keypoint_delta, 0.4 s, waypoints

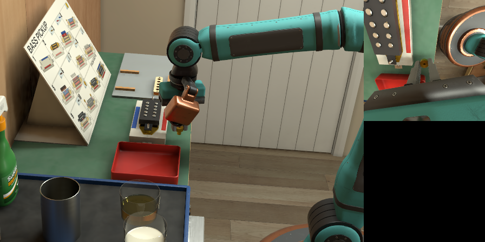R 47 808 1370, 0 100 0, 97 0 24, 19. Camera 858, 3 50 86, 100 -7 0

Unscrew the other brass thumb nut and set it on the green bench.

R501523500509501505491501493
